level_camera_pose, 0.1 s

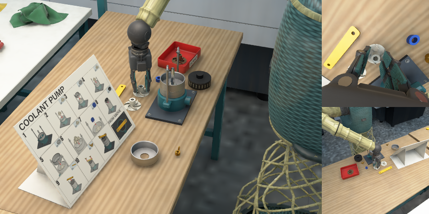R -73 1093 1561, 0 100 1, 99 -1 16, 36. Camera 1131, 0 61 79, 100 0 0
R482773640500600501599499516036

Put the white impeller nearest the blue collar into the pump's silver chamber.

R482774640500600501599500516036
